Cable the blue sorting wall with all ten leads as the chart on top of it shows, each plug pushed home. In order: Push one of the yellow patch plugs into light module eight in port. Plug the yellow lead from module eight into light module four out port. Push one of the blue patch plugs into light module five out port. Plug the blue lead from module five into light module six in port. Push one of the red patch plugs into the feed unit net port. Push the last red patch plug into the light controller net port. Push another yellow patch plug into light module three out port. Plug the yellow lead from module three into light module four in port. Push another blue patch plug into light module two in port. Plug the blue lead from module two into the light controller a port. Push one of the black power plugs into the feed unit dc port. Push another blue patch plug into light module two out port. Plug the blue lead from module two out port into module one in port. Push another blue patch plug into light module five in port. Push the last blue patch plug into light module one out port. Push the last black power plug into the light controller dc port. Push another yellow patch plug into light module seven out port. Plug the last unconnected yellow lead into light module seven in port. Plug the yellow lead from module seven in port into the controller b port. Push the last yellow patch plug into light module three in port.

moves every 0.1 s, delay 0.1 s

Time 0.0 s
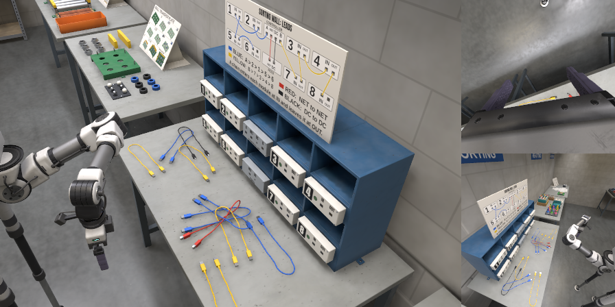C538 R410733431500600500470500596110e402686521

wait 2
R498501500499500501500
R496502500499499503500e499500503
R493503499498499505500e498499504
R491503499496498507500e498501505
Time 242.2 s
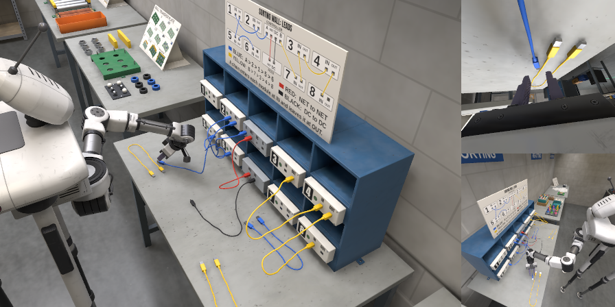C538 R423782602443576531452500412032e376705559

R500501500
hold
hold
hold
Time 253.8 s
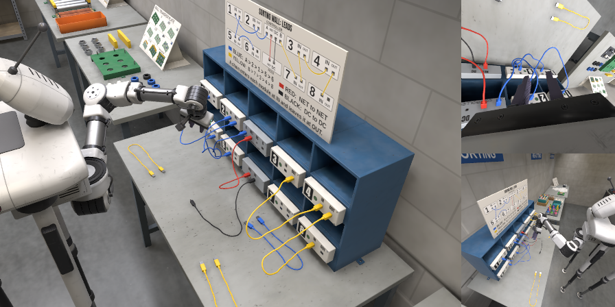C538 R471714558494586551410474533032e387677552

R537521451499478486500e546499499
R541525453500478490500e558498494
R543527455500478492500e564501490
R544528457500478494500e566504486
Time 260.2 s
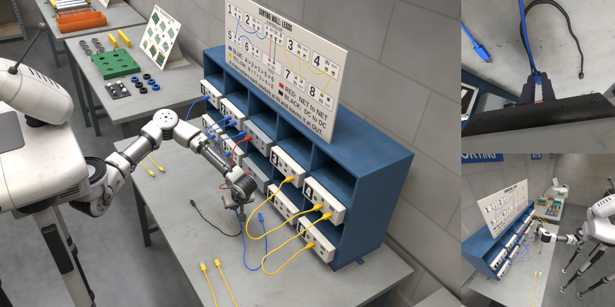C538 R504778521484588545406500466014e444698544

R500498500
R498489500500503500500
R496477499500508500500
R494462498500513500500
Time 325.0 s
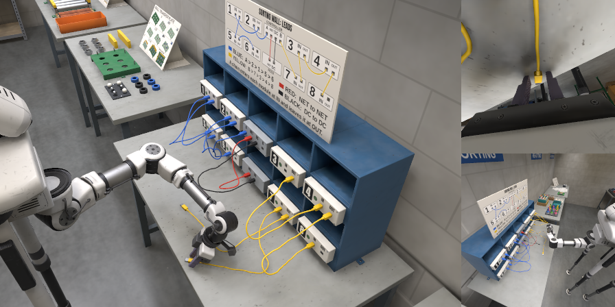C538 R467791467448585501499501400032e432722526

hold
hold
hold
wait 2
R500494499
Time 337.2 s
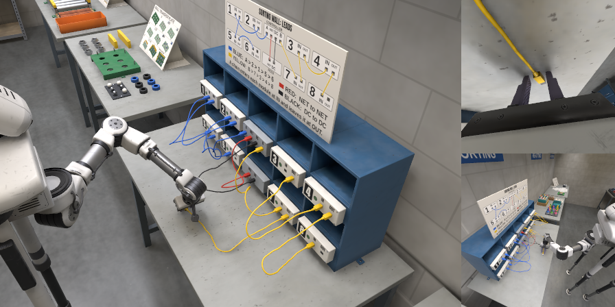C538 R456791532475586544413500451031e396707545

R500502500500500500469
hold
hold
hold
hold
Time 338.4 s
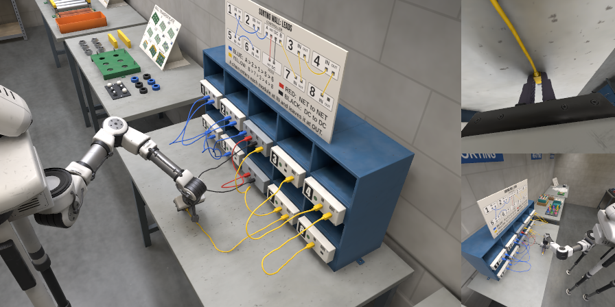C538 R456791532475586544413500451014e396707545

R491469489500502500500e491477499
R494461483500506500500
R504454477500513500500
R513451473500519500500
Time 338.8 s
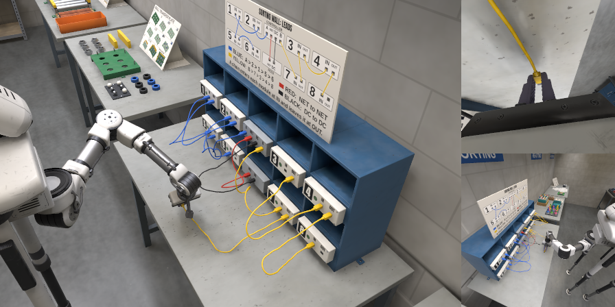C538 R453779527478586546410500456014e393700545

R520448471499523500500e508469489
R523447470499525500500
R527448470499526500500
R530451471500527500500
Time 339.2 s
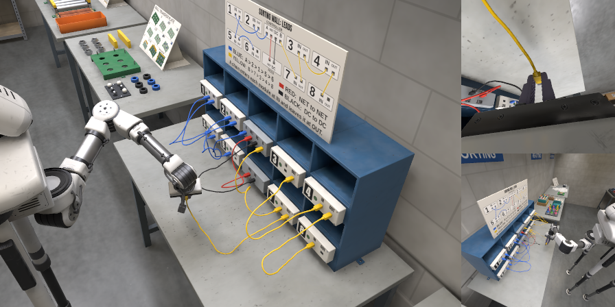C538 R461758515494587550401500487014e395688541

R537455474500528500500e513481488
R543458477500530500500e514484488
R549463480500531500500e516491490
R553467482500531499500e521507495
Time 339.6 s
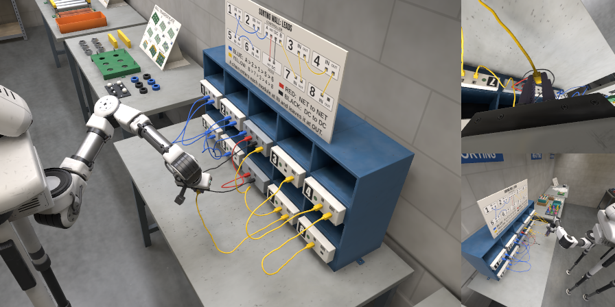C538 R476740504513587548404499527014e400680536

R556470484500531499500e524516497
R557472486500531499500
R559477491500530499500
R561482496500527499500
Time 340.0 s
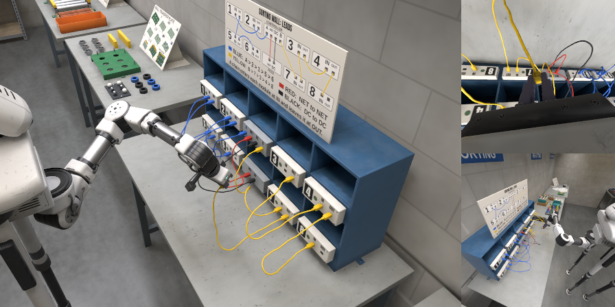C538 R499728498532587538424500565014e409684534

R561493506500523499500e525511490
R559502513500518499500e524512490
R551506518500512499500e522512490
R543506518501507499500
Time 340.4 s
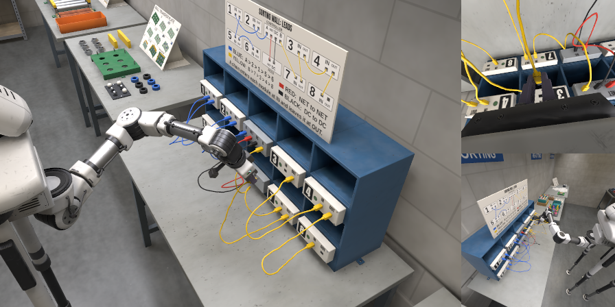C538 R523725500541587526446501584014e419688530

R536505518501504499500
R531504517
R525503514
R518502510
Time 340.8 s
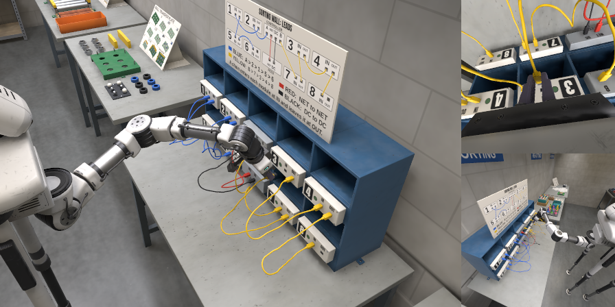C538 R537727507543587524451500587014e428693526

R510501506
R504500503
R501500501
hold
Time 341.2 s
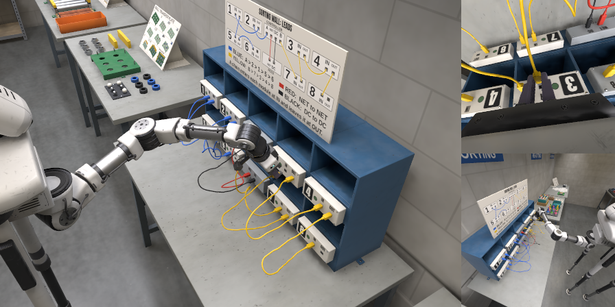C538 R541727509543587524450500587014e431694523

hold
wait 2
R503500502500501500500
R506500504501501500500
R507500504e505497495
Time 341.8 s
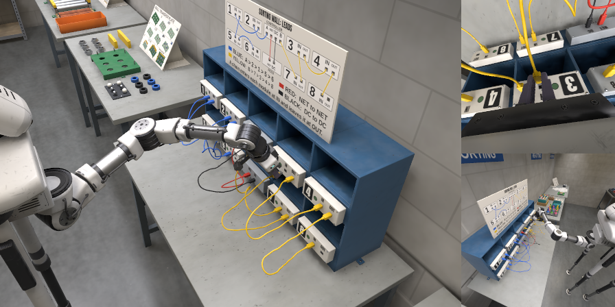C538 R541727509543587524451500587014e431694523

R507500503
R506499503
R506500503
R506500504
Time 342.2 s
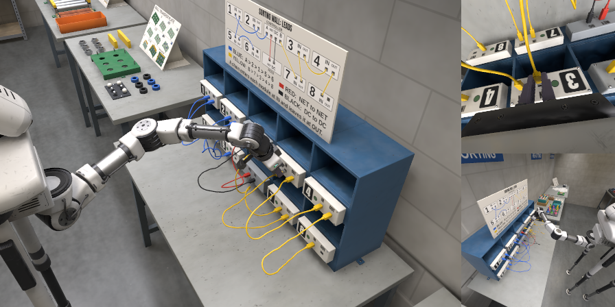C538 R544727511544587525451500587014e433694521

R507501504
R508502506
R509502506501500499500
R510503507501500498500
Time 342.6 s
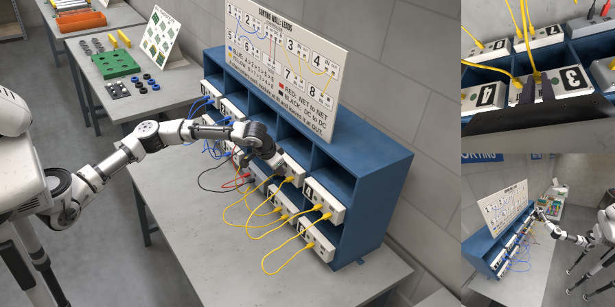C538 R546727512543587525451500587014e435694520

R510503506
R510503506
R511503507501500498500
hold
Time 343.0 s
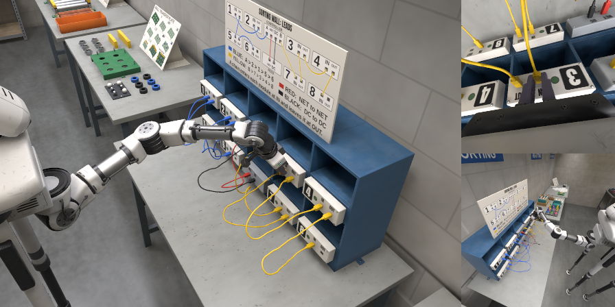C538 R547727513543587525451499587014e436695519

hold
R507503505
R504502503
R501502501500500498500
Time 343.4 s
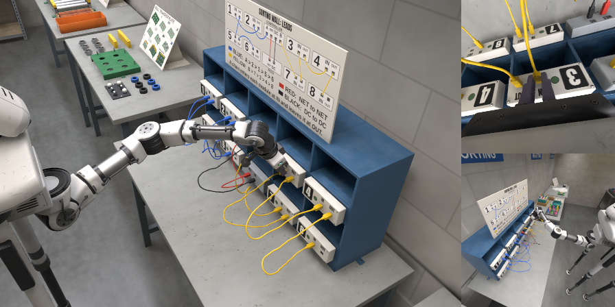C538 R547727513543587525451499587014e436695519

R498501500
R498501500500500500500
hold
hold
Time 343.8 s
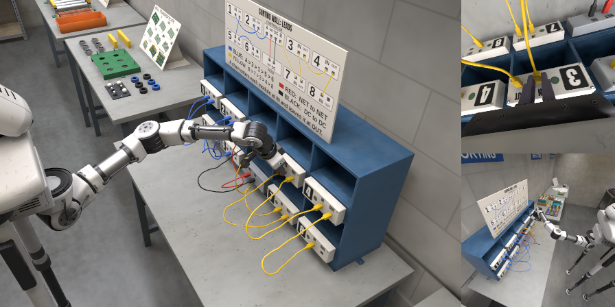C538 R547727513545586525451500587014e435695520

R500500500500500500500
hold
hold
hold
R500500500
hold
hold
hold
R500500500500500500514
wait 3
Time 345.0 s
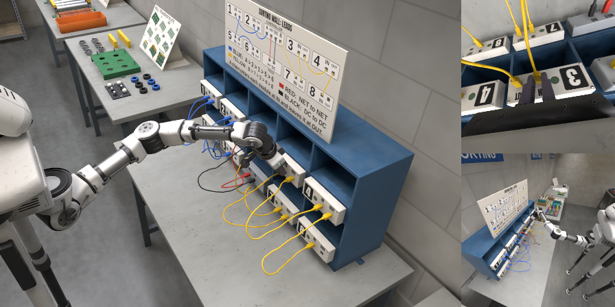C538 R547727513545586525452500587014e435695520

hold
hold
hold
R496495498500500501500
R490488495
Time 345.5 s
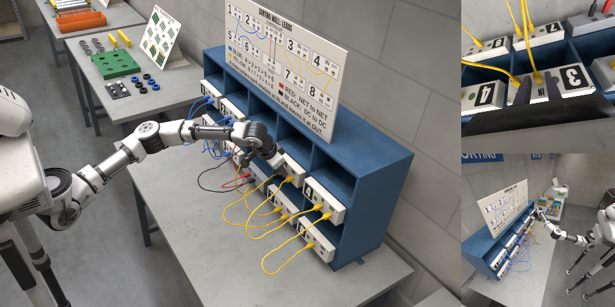C538 R547727513545586525452500587028e435695520

R480484489
R470485484500500500504
R460488480e475488518
R451489477e469486520
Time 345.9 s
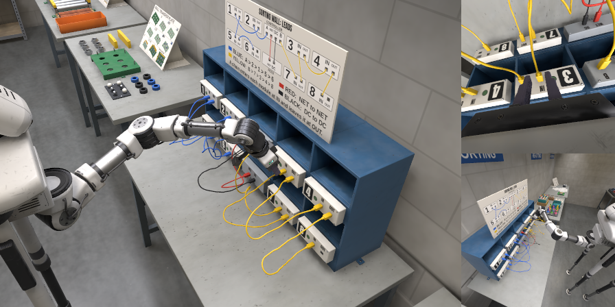C538 R538721508544586525451499587028e430692523

R444491476e466487520
R441493477499500501500e465491520
R440494479e465492518
R440495479e465492516
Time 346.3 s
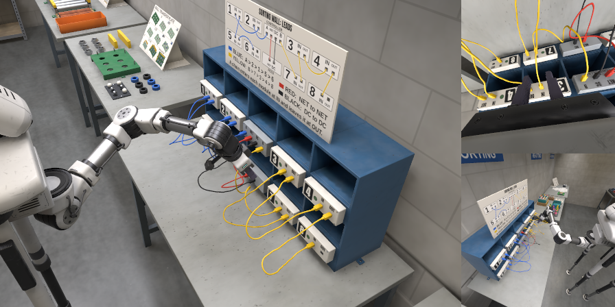C538 R516718499544586525451500587032e417687531

R440495479e466493514
R441495480e468494512
R446495482499500501500e472495509
R453496484e476495507
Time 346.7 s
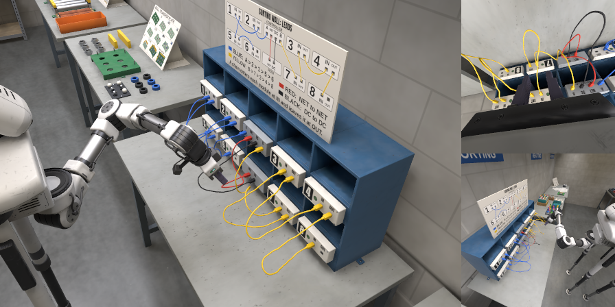C538 R492716491544586525451500587032e403684537

R464497487
R475498491
R486499495
R494500498
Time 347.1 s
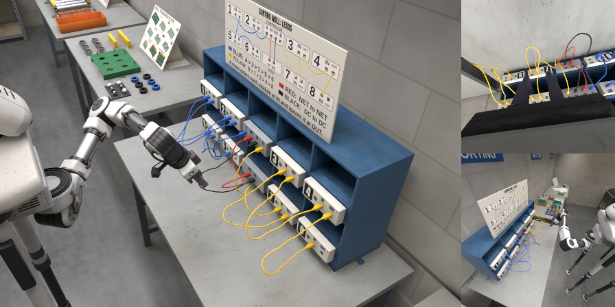C538 R478714486544586525451500587032e396683539

R497500499
hold
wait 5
R499501500
hold
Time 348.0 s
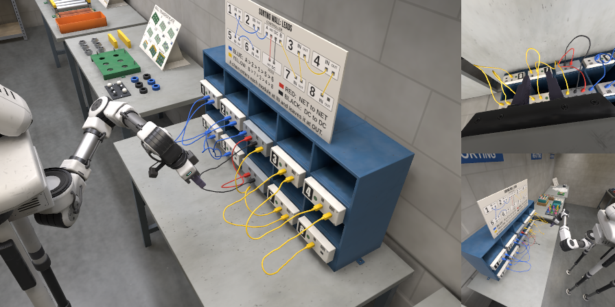C538 R477714486543587524451500587032e395683539

hold
hold
hold
hold
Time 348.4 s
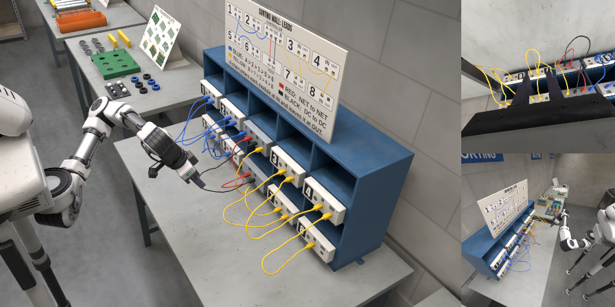C538 R477715486543587524451500587032e395683539

hold
hold
hold
hold
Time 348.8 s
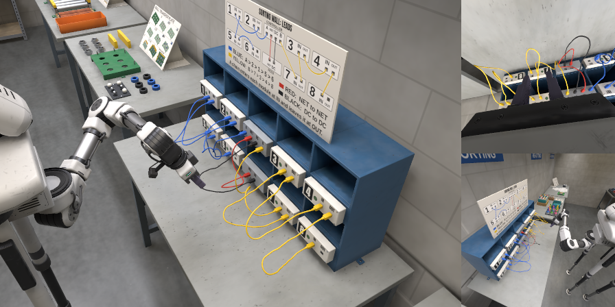C538 R477715486543587524451500587032e395683539

done
